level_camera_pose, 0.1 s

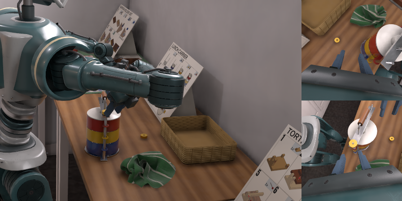R -80 611 1487, -41 82 39, 67 -1 74, 39. L -75 672 1735, 35 85 -40, -74 -1 -67, 42. Base. Camera 1668, 3 35 93, 100 -8 0
R480653622459582539567499574039 L481668684535585460426499433042 B500500500

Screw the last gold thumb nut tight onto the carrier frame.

R482660620453561564579498561039 L492674684531593482453499412042
